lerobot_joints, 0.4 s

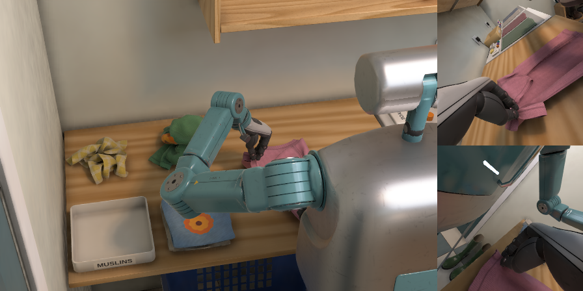R joints 55 20 -84 117 63 -49 -15, 247 101 43, -6 23 -97, -21 95 24, 0, tips 15 36 125, 21 50 125, 4 49 126. L joints 49 40 -40 98 71 -78 -28, 494 187 77, -3 8 -100, -40 91 8, 0, tips 15 -41 124, 22 -52 126, 4 -50 125. Torso joints 329. Base. Camera -805 561 1234, 75 -16 -64, -20 -98 1
{"right_j1.pos": 54.7, "right_j2.pos": 20.3, "right_j3.pos": -84.3, "right_j4.pos": 116.7, "right_j5.pos": 62.6, "right_j6.pos": -48.5, "right_j7.pos": -14.7, "right_grip.pos": 0, "right_thumb_x.pos": 15.2, "right_thumb_y.pos": 36.2, "right_thumb_z.pos": 124.7, "right_index_x.pos": 21.1, "right_index_y.pos": 49.7, "right_index_z.pos": 125.4, "right_middle_x.pos": 4.2, "right_middle_y.pos": 49.4, "right_middle_z.pos": 125.7, "left_j1.pos": 49.1, "left_j2.pos": 39.6, "left_j3.pos": -40.1, "left_j4.pos": 97.9, "left_j5.pos": 71.4, "left_j6.pos": -78.5, "left_j7.pos": -28.3, "left_grip.pos": 0, "left_thumb_x.pos": 14.9, "left_thumb_y.pos": -41.0, "left_thumb_z.pos": 124.1, "left_index_x.pos": 21.9, "left_index_y.pos": -51.7, "left_index_z.pos": 125.9, "left_middle_x.pos": 3.9, "left_middle_y.pos": -49.5, "left_middle_z.pos": 124.5, "t1.pos": 328.8, "forward.pos": 0.0, "left.pos": 0.0, "turn_left.pos": 0.0}

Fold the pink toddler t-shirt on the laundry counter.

{"right_j1.pos": 52.5, "right_j2.pos": 26.7, "right_j3.pos": -84.1, "right_j4.pos": 117.0, "right_j5.pos": 72.1, "right_j6.pos": -37.5, "right_j7.pos": -26.9, "right_grip.pos": 0, "right_thumb_x.pos": 19.1, "right_thumb_y.pos": 71.0, "right_thumb_z.pos": 107.6, "right_index_x.pos": 18.4, "right_index_y.pos": 26.0, "right_index_z.pos": 113.8, "right_middle_x.pos": 5.1, "right_middle_y.pos": 37.4, "right_middle_z.pos": 118.8, "left_j1.pos": 58.4, "left_j2.pos": 30.3, "left_j3.pos": -47.0, "left_j4.pos": 90.4, "left_j5.pos": 69.9, "left_j6.pos": -86.8, "left_j7.pos": -32.4, "left_grip.pos": 0, "left_thumb_x.pos": 19.4, "left_thumb_y.pos": -73.2, "left_thumb_z.pos": 107.1, "left_index_x.pos": 18.4, "left_index_y.pos": -28.5, "left_index_z.pos": 113.8, "left_middle_x.pos": 4.9, "left_middle_y.pos": -39.5, "left_middle_z.pos": 118.8, "t1.pos": 329.3, "forward.pos": -0.1, "left.pos": -0.2, "turn_left.pos": 0.0}
